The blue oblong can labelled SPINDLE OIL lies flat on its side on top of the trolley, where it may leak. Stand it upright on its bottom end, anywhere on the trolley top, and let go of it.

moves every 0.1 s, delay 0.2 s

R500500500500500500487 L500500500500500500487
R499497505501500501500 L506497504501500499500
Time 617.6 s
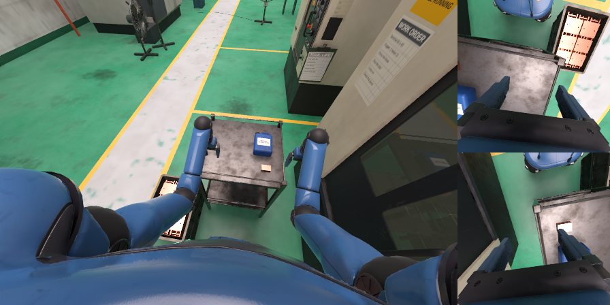C555 R591674352500600500401500515094e569640279 L474674371500600500401500515094e459641296

R498492514503501503473 L516493512504499496473
R498488524505502505500 L527488520506498494500
R497486531506502506472 L535485525508498492460
R497484535507502507500 L539483528509498491500
R496483535508503508486 L539483529509498491471
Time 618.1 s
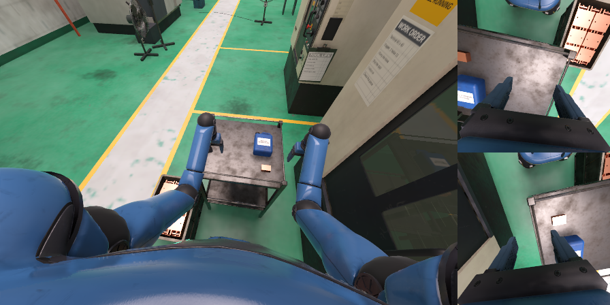C555 R590669362494600507402492517054e571636286 L485669379508599508401507513069e462638301

R496482535508503507500 L539482529509498491500
R496482534507502507486 L539482528509498491486
R496482534507502507500 L539482528509498491500
R496483534508503507487 L539482528509498490487
R496483535508503507500 L539481528509497490500
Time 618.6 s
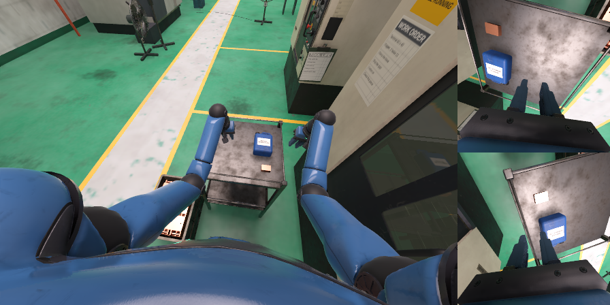C555 R588660382481596521405476520027e576627297 L507660395524594525403522512027e469631309

R496482535508502508486 L538481529509497491486
R497482534508502508500 L538481529509498491500
R497482534507503507500 L538481528510498491500
R497484530507503506500 L534483525509498492500
R497486525506502505500 L528486520507498493500
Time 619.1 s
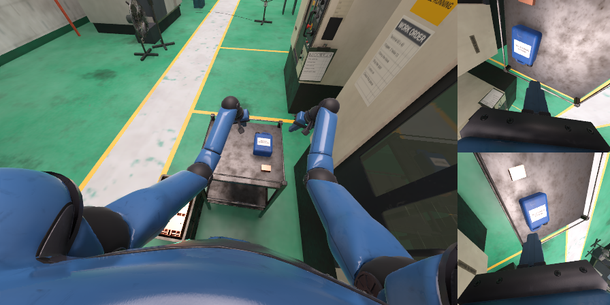C555 R586651399470589534410462520000e579618305 L527651409537584539407535512000e474624314

R498490517504501504500 L519490514505499495500
R499493510503501502500 L512493509503500497500
R500497505 L506496504502500498500
hold
hold
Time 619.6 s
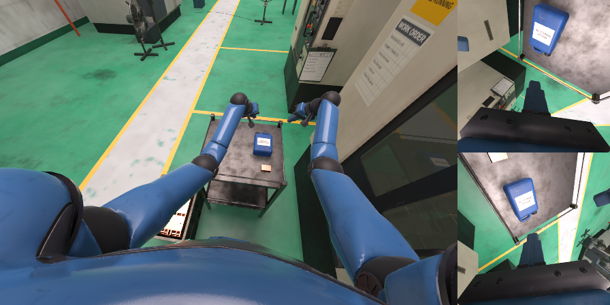C555 R585646410464584542414454519000e581609311 L539645418544576548411543514000e480617319

L499500500
hold
R500501500 L500501500
R500505500e500506500 L500505500e500506500
R500510499e500512500 L500510500e500512500
R500515499e500516500 L500515500e500516500
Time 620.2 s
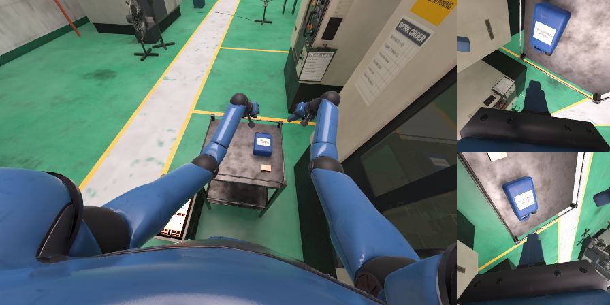C555 R586646410465584542413454519000e581609311 L539645418544576548411543514000e480617319

R500519500e500518500 L500519500e500519499
R500524500e500521500 L500524500e499522499
R500526500e500522499 L500526500e499523499
R500523500e500521499 L499523500e499522499
R500520500e500520500 L499520499e500521499
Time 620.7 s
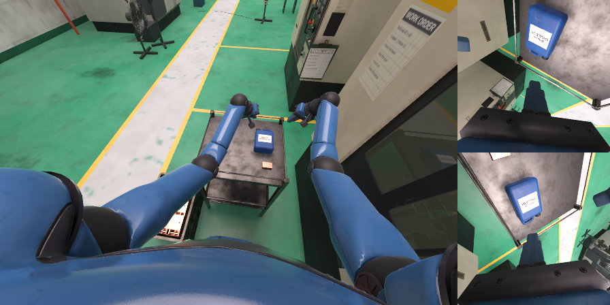C555 R586647410465584542413454519000e581608311 L539646418544576548411543514000e480616319

R499519500e500520500 L500519499e500521499
R499520499e500521500 L500520499e500521500
R500519499e500521500 L500519500e500520500
R500519500e501520500 L500519500e500520500
R500520500e500520500 L500520500e500520500
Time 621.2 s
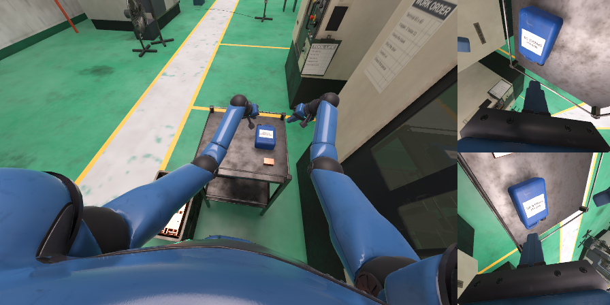C555 R585647410465584542413454519000e581608311 L539647418544576548411543514000e480617318

R500519500e500520500 L500519500e500520500
R500519500e500520500 L500519500e500521500
R500519500e500521500 L500519500e500521500
R500521499e500522500 L500521500e500522499
R500521499e500522500 L500521500e500522499
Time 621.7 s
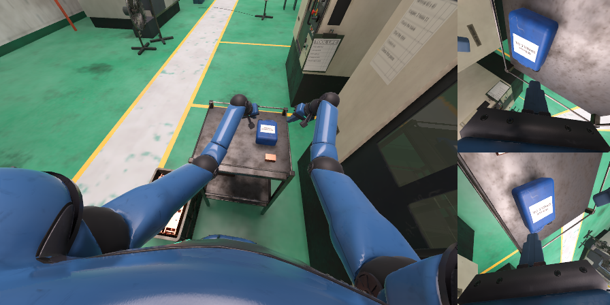C555 R585647410465584542413454519000e581609311 L539646418544576548411543514000e480618319

R500521500e500521500 L500521499e500522499
R500520500e500520500 L500520499e500521499
R500520500e500520500 L500520500e500520499
R500520499e500520500 L500519500e500520500
R500517500e500520500 L500516500e500520500
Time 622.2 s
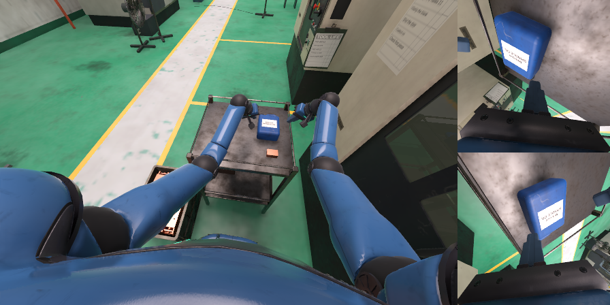C555 R585647410465584542413454519000e581608311 L539646418544576548411543514000e480617318

R500512500e500517501 L500512500e500518500
R500505500e500510500 L499506500e500511500
R500501499
L500500499
hold
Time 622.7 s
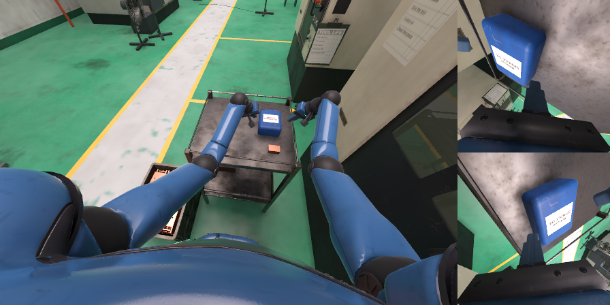C555 R585645410465584542413454519000e581609311 L539644418544576548411543514000e480617319

hold
hold
R499513500 L500513500
R499524500 L501525499500499500500
R497526500 L503527498
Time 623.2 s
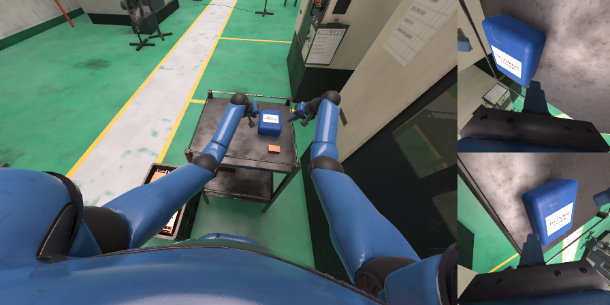C555 R586646410465584542413454519000e581609311 L539645418544576548411543514000e480617319

R494523500 L506522499
R491517500 L508516498
R489511501 L510510497
R489505502 L511505497
R490501501500500501500 L509501498
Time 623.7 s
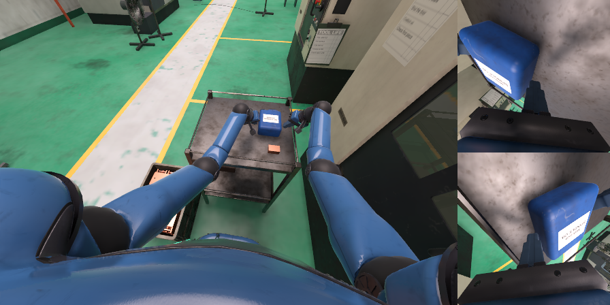C555 R582658410464584542413454519000e579611310 L542657417543576548411543513000e480619317

R489499500501499502500 L502499496500501499500
R484499500501498504500 L498499491499503499500
R478500499500497506500 L492500485498505499500
R474500498500496508500 L488501480498506498500
R473500497501496509500 L488504474498506498500
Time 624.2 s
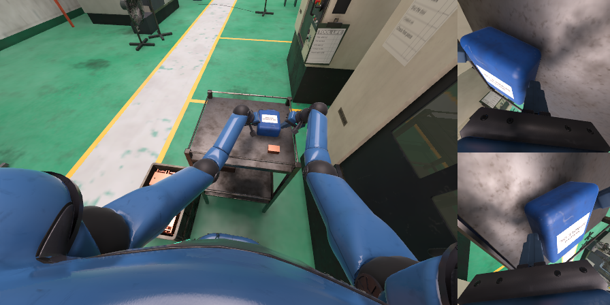C555 R577659410461582542415451518000e577613309 L540658414544577547411542515000e479622315

R473500497501496509500 L489508469498506498500
R471499496500496509500 L487509468497508499500
R466499496501495511500 L485510468496509500500
R462500496501494513500 L483510469495510500500
R460500494501494514500 L483510469494512500500
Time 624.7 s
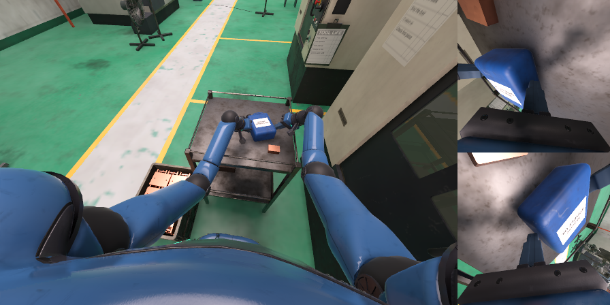C555 R566660409448575540422439512000e576615309 L529659400550576541413544524000e470634305

R458499492501494514500 L483510469494512500500
R456499490501493514500 L484509468494512500500
R455499488501492515500 L486508468495512501500
R456500486500492516500 L487508469495512501500
R459500485500492515500 L490508472495511501500
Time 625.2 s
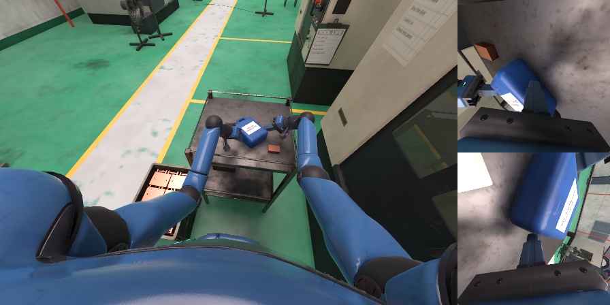C555 R551660406431563537434425504000e573617307 L518659385557578527419546536000e463639298

R464499485500493513500 L494508477496509501500
R473499487500494509500 L497505485497506500500
R481498490499495507500 L498498491499504499500
R491497496 L497496492
R499496502 L495494492
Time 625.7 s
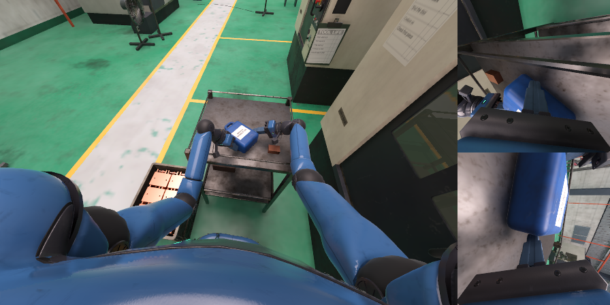C555 R536660401417547531450413499000e569620305 L512661371559580511426549546000e459643291

R506490504 L490485495500501500500
R511484501 L486474503500502501530
R519479494 L484469518500503503500
R527477485500500500519 L484470530499504503500
R531477477 L484478538499505503500
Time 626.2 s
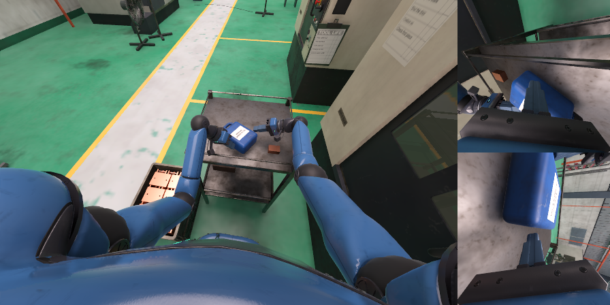C555 R539655402416545529452412498000e571616308 L507653371559580510426548548000e458642293

R533477471500500501538 L485487542499505504500
R534479468 L486495542499504503500
R534482466500499500540 L487501540500503502500
R533483465500499500540 L486506538500502502500
R532484465500499501540 L487510536500502502500
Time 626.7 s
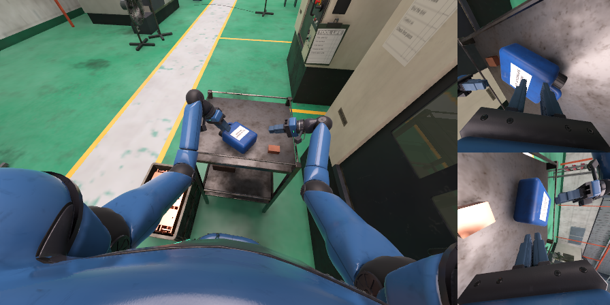C555 R557643387416545529452412498015e577626297 L499645393555584503428545553030e458627316

R527487470500499501539 L489511529
R521490476500499500540 L492509521501500501500
R514493483500499500529 L494507514501500501500
R508496490 L496504508
R503498496 L498502503
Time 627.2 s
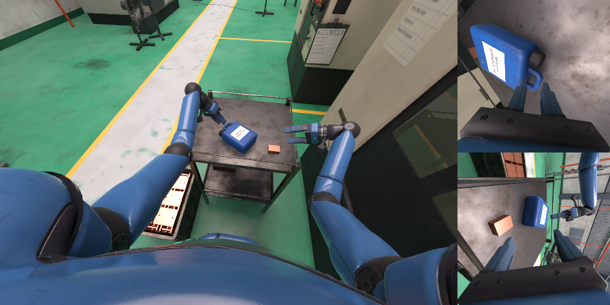C555 R571636371416545529452412497087e583631288 L493649409553585501429544555030e456613329

R501499499
hold
L500500500
L501501501
L505507504502502499500
L510514507504503499500
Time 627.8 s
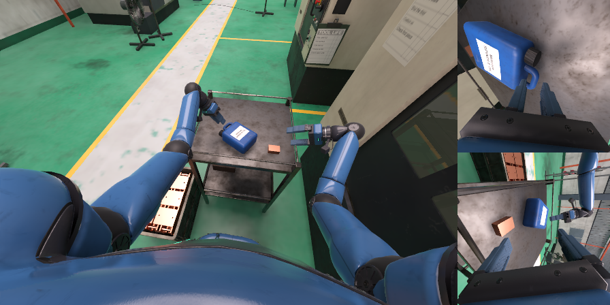C555 R573635370415545528452412498094e584632287 L492651411553585502429543555030e455611330

L513518506503502499500
L514519504502501499500
L512517502
R500500499 L510514501
L507510500
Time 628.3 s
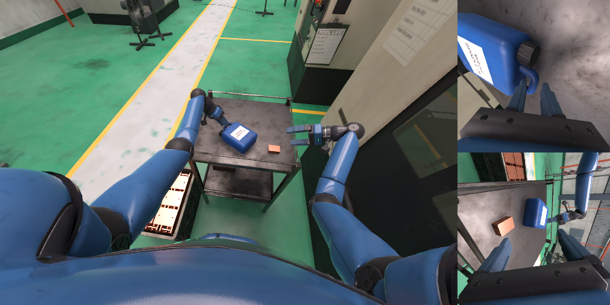C555 R573635370415545528452412498094e584632287 L499660413554584503432542560030e458608332

L504507500
L502503500
hold
hold
L500500499500500500470
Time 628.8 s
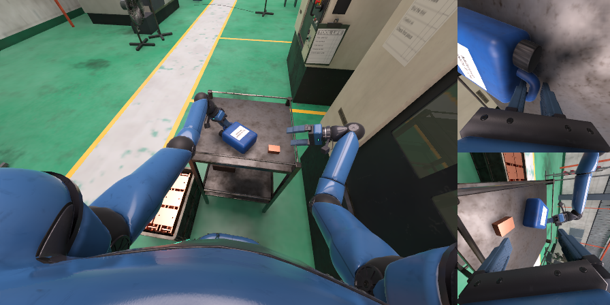C555 R573635369415545528452412498094e584632287 L501663413554584504432542560030e459607332

hold
L500500500
hold
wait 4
L500492500503500503500
L501484499507500507500
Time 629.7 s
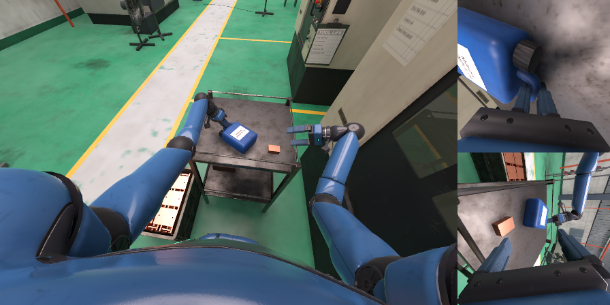C555 R573635370415545528452412498094e584632287 L501664413554584503432542560018e459607332

L503475498510500510500
L504471497511500512500
L506470497512500513500
L507471496512500512500
L508472496512500512500
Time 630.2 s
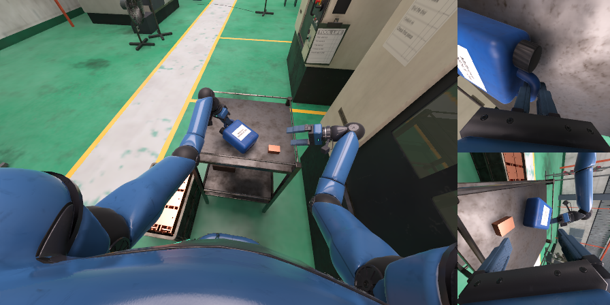C555 R573635369415545528452412498094e584632286 L502655412541590514427523564018e463615326

L509473496512500513500
L509473494513499513500
L510474493513499513500
L512476493512500512500
L513477492512500512500
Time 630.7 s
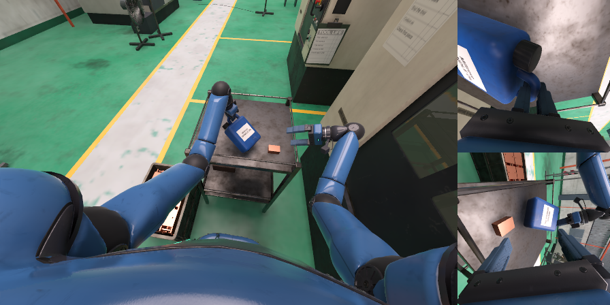C555 R573635369415545528452412498094e584632286 L507640409515592537426485566018e474620318

L514479491512500512500
L515481490512500512500
L516483489512500512500
L516484488512500512500
L517485488512500513500
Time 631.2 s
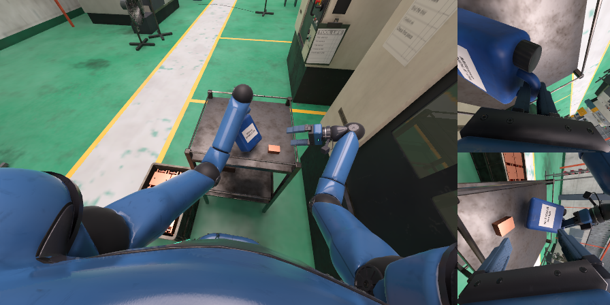C555 R573635369415545528452412498094e584632286 L515629404493582557434453559018e485623311

L518487488512500512500
L518489486511500512500
L518490485512500512500
L519493484512500512500
L519495484511500512500
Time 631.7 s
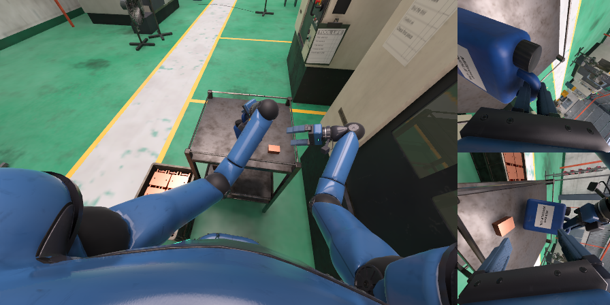C555 R573635369415545528452412498094e584632286 L523624398476565572448429547018e491625303

L517497486510500511500
R500499499 L514499488508500509500
L509500490505500506500
L506500493504501504500
L503500496
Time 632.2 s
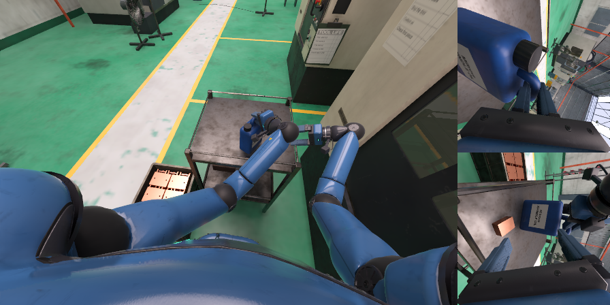C555 R573635369415545528452412498094e584632286 L533623391464542583466411530018e497627294

hold
hold
hold
L500501498500500500512
hold
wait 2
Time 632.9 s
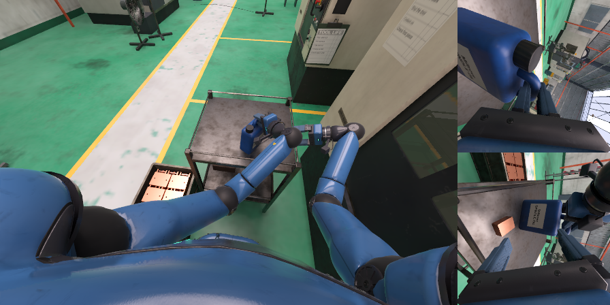C555 R573635369415545528452412498094e584632287 L535623389463538585469409528018e497628293

hold
hold
hold
L502498495
L504494489
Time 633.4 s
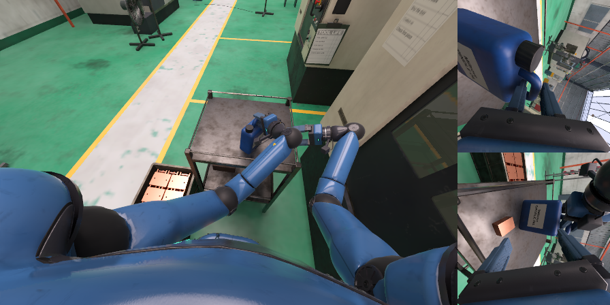C555 R573635370415545528452412498094e584632287 L535623389463538585469409528030e497628293

L507490483
L509487479500499500540
L511480475500499500540
L512472473500500500540
L511467474500500500540
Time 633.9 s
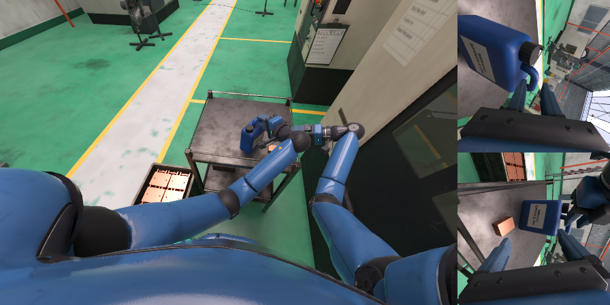C555 R573635370415545528452412497094e584632287 L539618381463538585469409528030e499628290

L510466477500500500540
L508470482500500500540
L506477486500499500540
L503487492
hold
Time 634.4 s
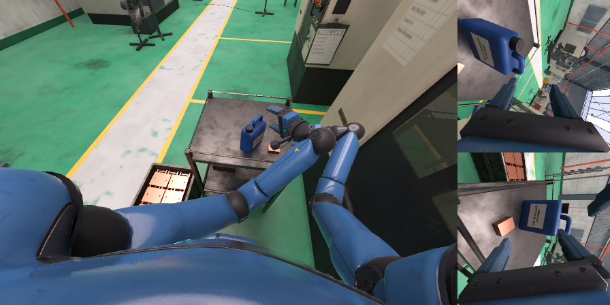C555 R573635370415545528452412497094e584632287 L544600367463538585469409528082e508623286

hold
hold
hold
hold
hold
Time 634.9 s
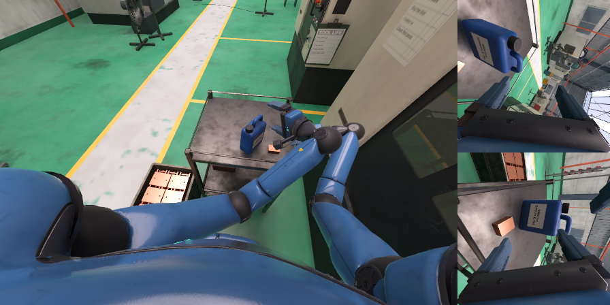C555 R573635370415545528452412498094e584632287 L545599367463538585469409527094e508622286

hold
hold
hold
hold
hold
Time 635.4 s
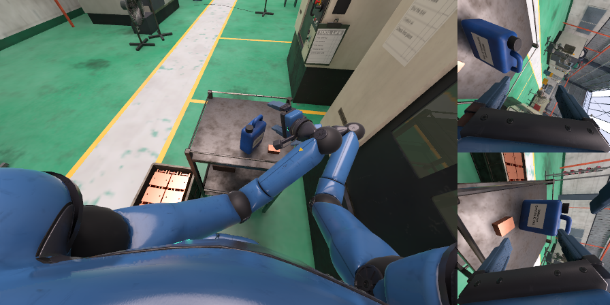C555 R573635370415545528452412498094e584632287 L545599367463538585469409527094e508622286

done
